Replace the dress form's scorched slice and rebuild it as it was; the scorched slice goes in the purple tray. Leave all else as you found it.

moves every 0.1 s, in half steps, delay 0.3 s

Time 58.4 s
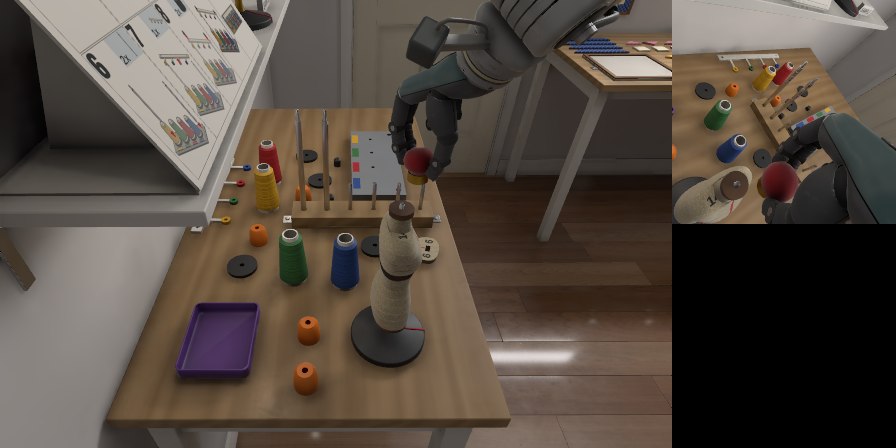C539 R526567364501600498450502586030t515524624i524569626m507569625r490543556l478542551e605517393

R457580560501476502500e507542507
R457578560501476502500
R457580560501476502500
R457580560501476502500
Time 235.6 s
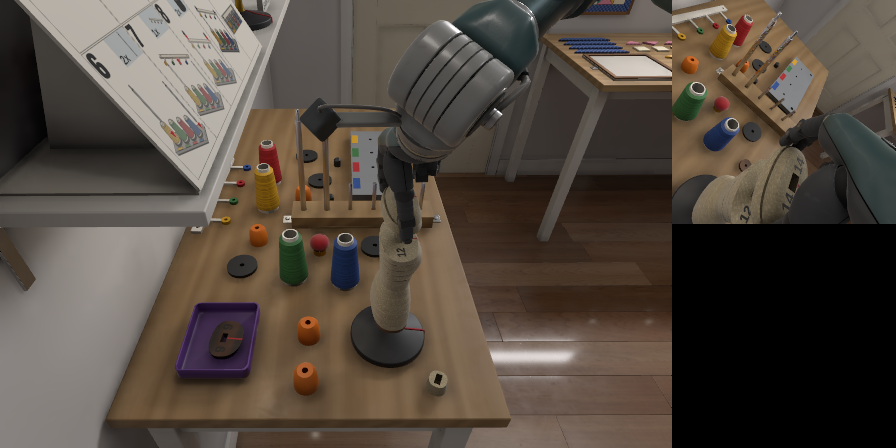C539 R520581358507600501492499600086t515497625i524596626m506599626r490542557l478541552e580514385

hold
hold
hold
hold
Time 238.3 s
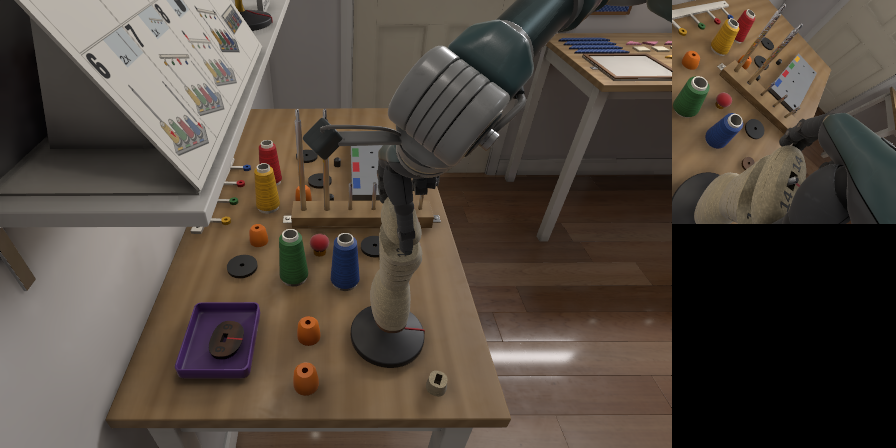C539 R521586359507600501492500600086t515497625i524596626m506599626r490542557l478541552e580516385

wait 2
R503500498
R503506498
R502510499e495500496
R500512497
R500510497
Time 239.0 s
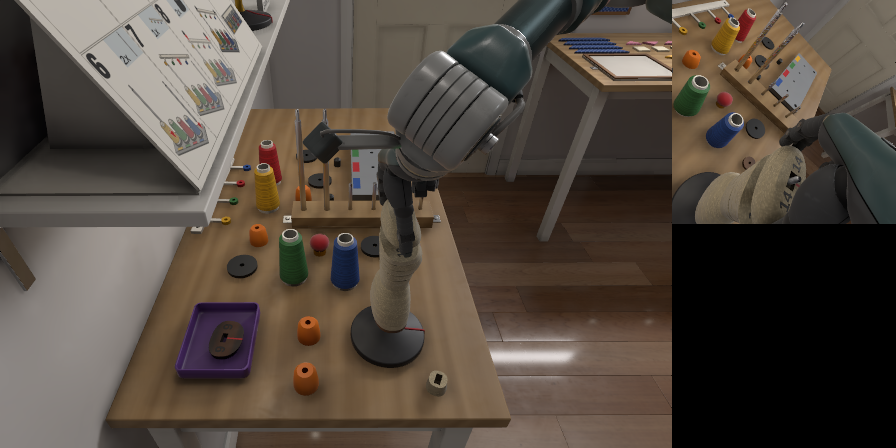C539 R521587359507600501492499600086t515497625i524596626m506599626r490542557l478541552e579516385

R503510498
R503510498
R502512496
R500512497
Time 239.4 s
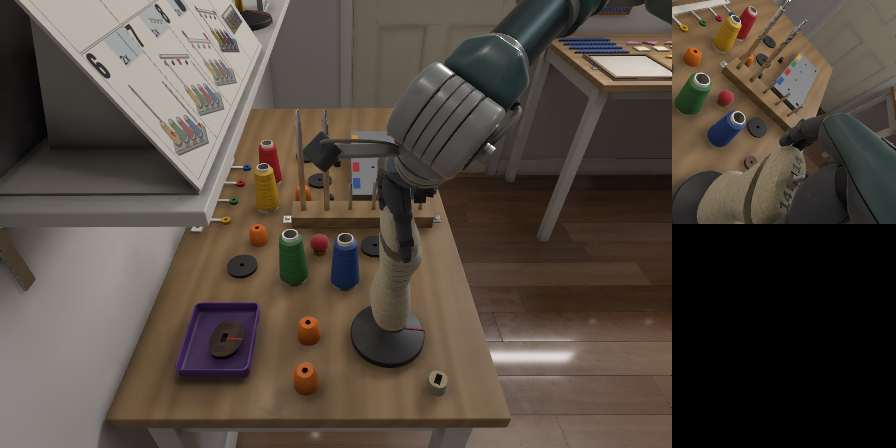C539 R521589359507600501492500600086t515497625i524596626m506599626r490542557l478541552e579516384

R502510499
R502508499
hold
hold
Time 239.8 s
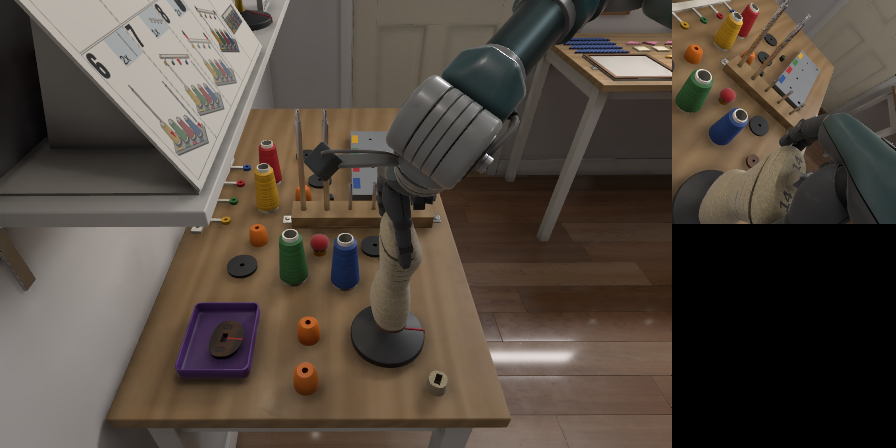C539 R521592359507600501492500600086t515497625i524596626m506599626r490542557l478541552e578517384

hold
Rt500503500i499499500m500498500
Rt501500500i500501500m500501500
Rt500499500
Rt500498500i500502500m500502500
Rt500498500i500502500m500502500
Rt500498500i500503500m500503500
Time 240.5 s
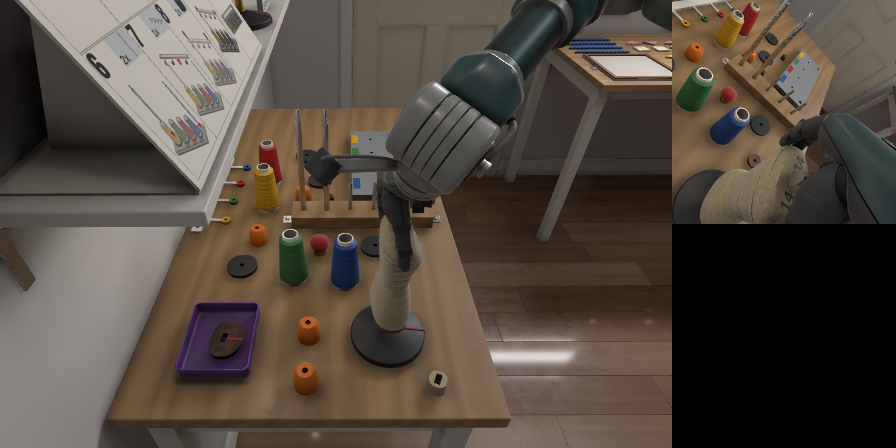C539 R521593359507600501492500600088t516495624i524597626m506599626r490542557l478541552e578518384

Rt500494499i500507499m500505500r500498502l500499502
Rm500505500r500499504l501497503
Rl501498504
Rr500500502l501498503
Rr500501504l500500502
Rl500500502
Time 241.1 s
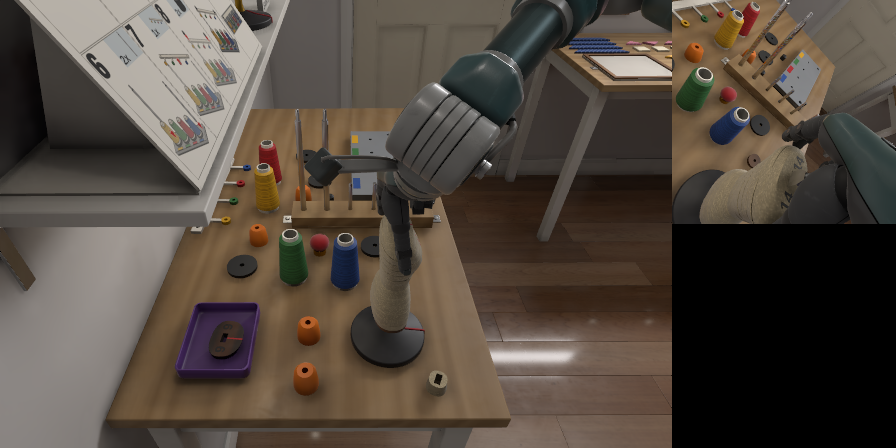C539 R521593359507600501492500600096t515488623i524605625m506605626r490541560l478539554e578518384

hold
Rr500500502l501500502
R502486496
R502466496r500499501l500500502
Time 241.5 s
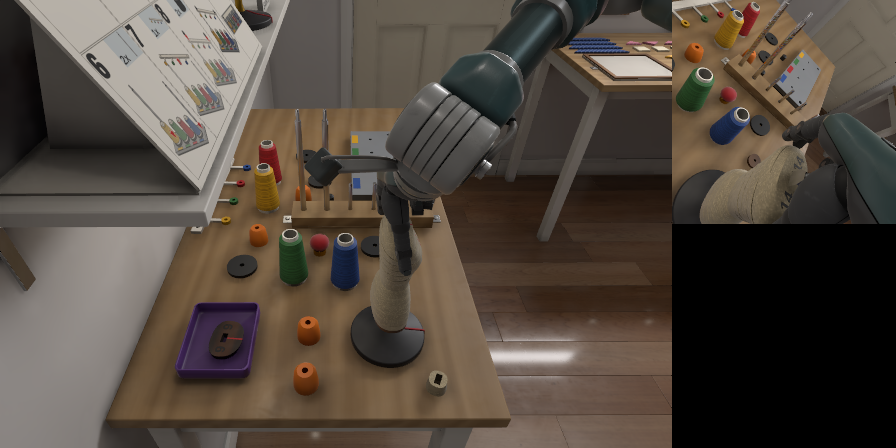C539 R521593359507600501492500600096t515488623i524605624m506606626r490542564l478539558e578518384

R500444497r500499501l500500501
R502434499
R500432497
R500440497
R500456497
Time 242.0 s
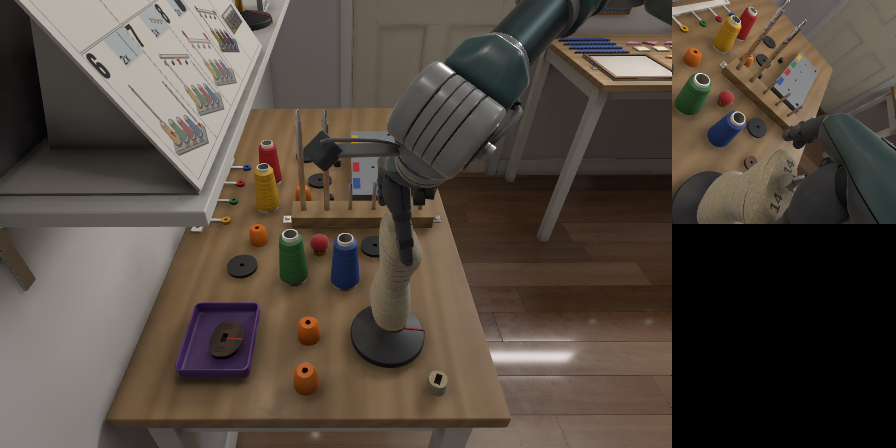C539 R521587359507600501492499600096t515488623i524605624m506606626r490541566l478539560e579516385

R503478498
hold
hold
R500498497
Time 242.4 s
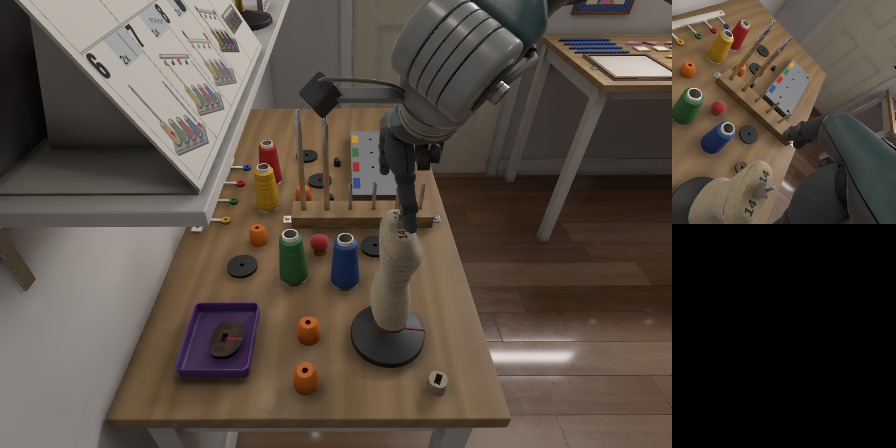C539 R521575359507600501492500600096t515488623i524605624m506606626r490540566l479539560e582512385

R512506496500504500500t500505501i500495501m500495500e503498500
R533518494500510500500t500511501i500490501m500489500
R557536491501520502500t500511501i500487501m500489500
R577552485501530502500t499512500i500489500m500489500
R578562472500536500500t499512500i500489500m500489500
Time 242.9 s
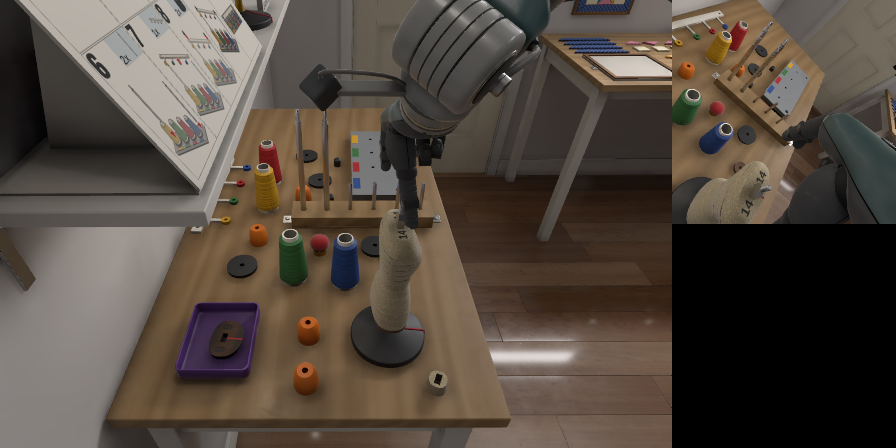C539 R521575359507600501493500600096t515489623i524604625m506605626r490540566l479539560e582512385

R568568454500538500500t500512500i500490500m500488500
R542572438500538500500t500511500i500489500m500488500e446520479
R513574428501534502500t500504500i500496500m500495500e423516464
R493580431501528502500t500503500i500496500m500495500
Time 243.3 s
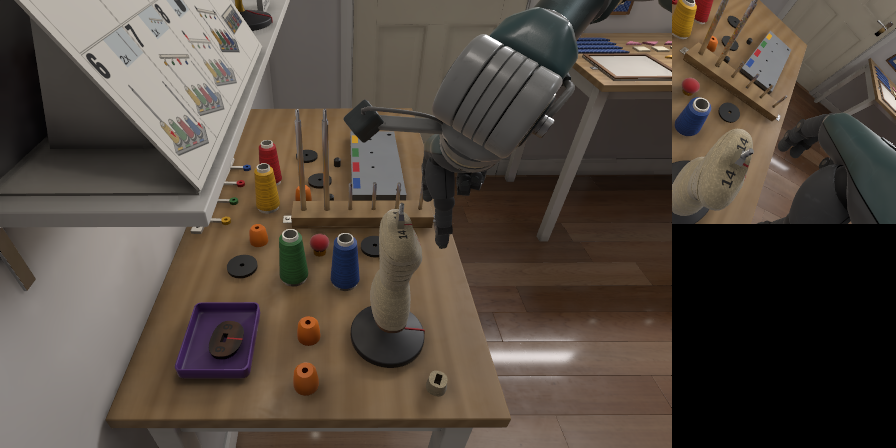C539 R535584356506600500512499599070t515504624i524589626m506591626r490540566l479539560e584516387

R489590446500520500500t500499500i500499500m500499500
R493598463500512500500t500504499i500496499m500497499r500500499l500501499
R498604477500508500500t500501500i500499500m500499500r500499500l501500500
R498606484t500502500i500498500m500498500r500499500
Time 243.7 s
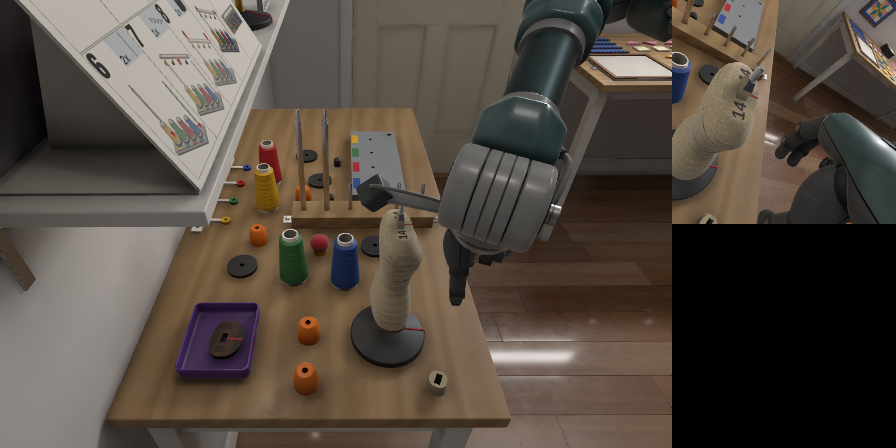C539 R539600343505600500534498594052t515513624i524580626m506580626r490540566l479539560e569521380

R500606490498502501500i500501500m500499500r500500501
R500596493m501500500e477552477
R502576496m500501500
R502548499
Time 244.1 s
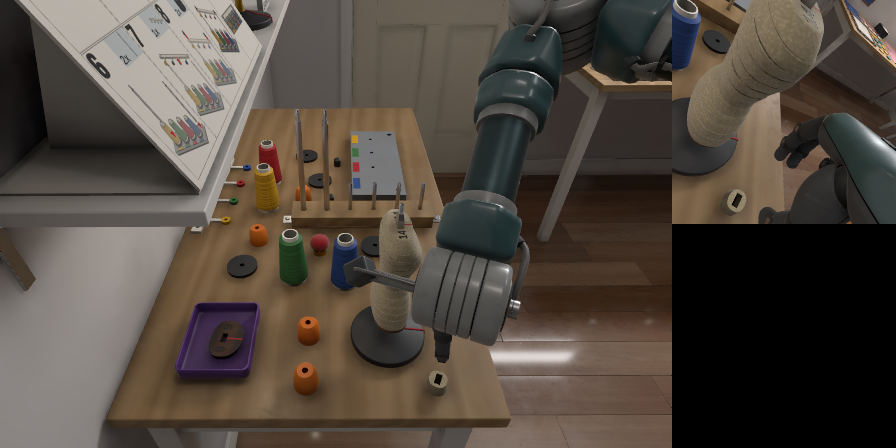C539 R537621338506600500541498591047t515515624i524577626m506578625r490540566l479539559e559533374

R502522499
R502504499
hold
hold
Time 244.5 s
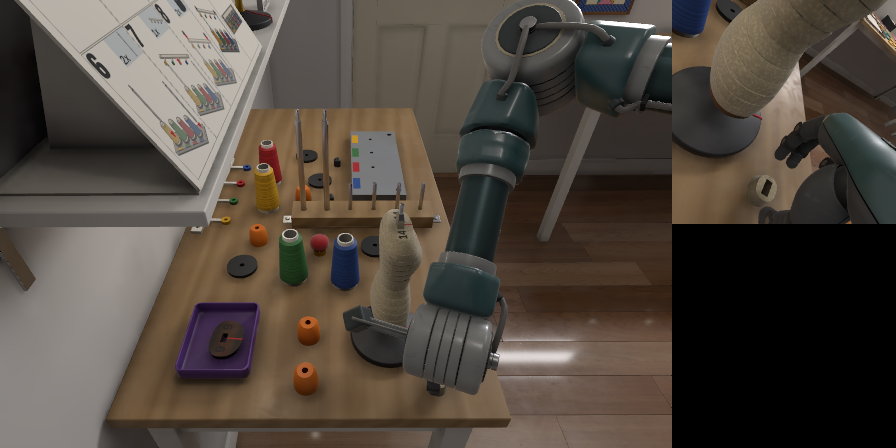C539 R537638337506600499542499591047t515515624i524578625m506578625r490540566l479539560e555542370

hold
R503508498500502500500
R503518498
R503522498
R502520499
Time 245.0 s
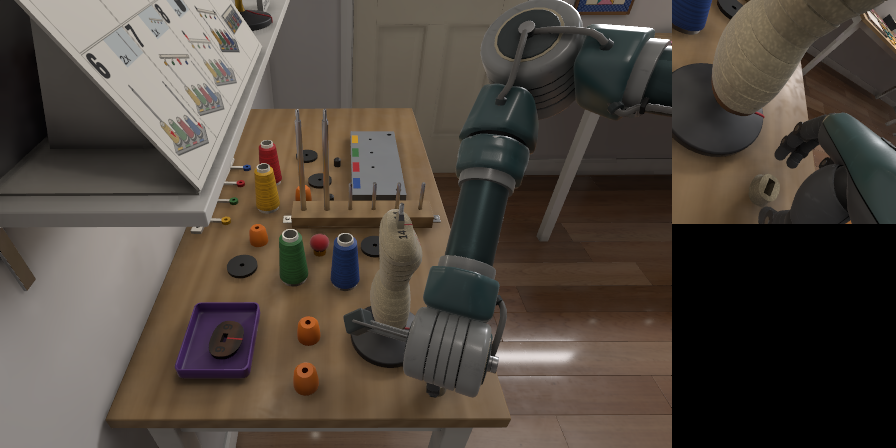C539 R537638337505600499542499591047t515515624i524578625m506578625r490540566l479539560e555542370

R502520499
R503518498e500518497
R503510498e506520501
Re504508502
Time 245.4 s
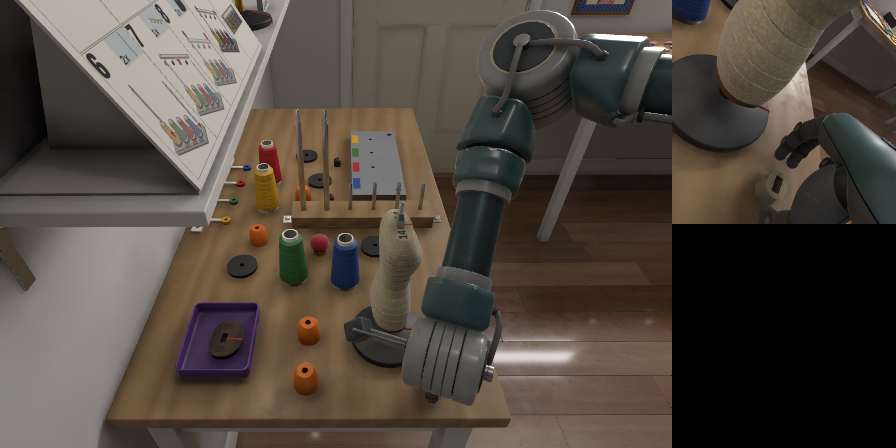C539 R537643337506600499542499591047t515515624i524578625m506578625r490540566l479539560e555545369

R502500499501502502500
R500500497
hold
hold
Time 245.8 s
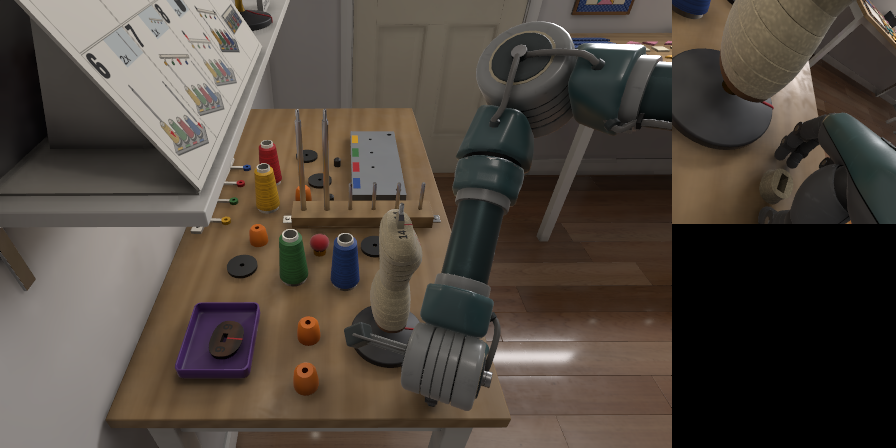C539 R538645337506600499542499591047t515515624i524578625m506578625r490540566l479539560e555547369

hold
Rt500506500i500495500m500494500
Rt500511500i500489500m500489500
Rt500512500i500488500m500488500
Rt500501500i500499500m500499500
Rt501505499i499498500m500497499r500500498l500501498
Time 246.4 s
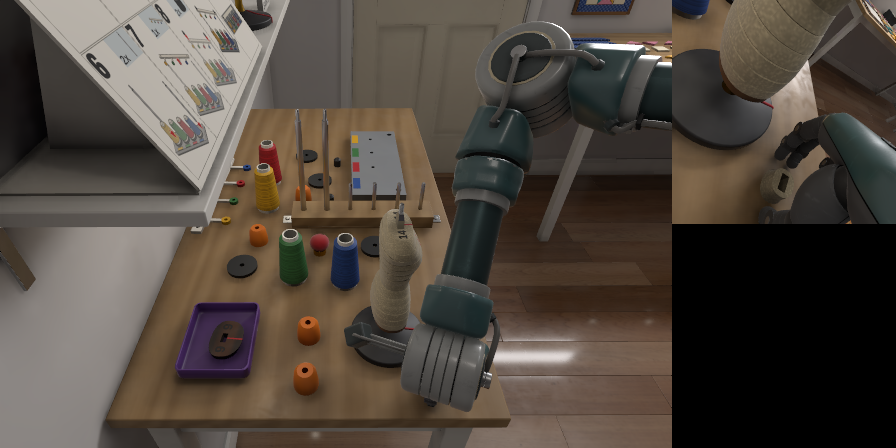C539 R537645337505600499543499590047t515516624i524578625m506578625r490540566l479539560e555547369

Rt501506499r500500497l500500497
Ri500496499m500495499r500500497
Ri500497499r500500497l500500497
Rt500505499i500497499r500500497
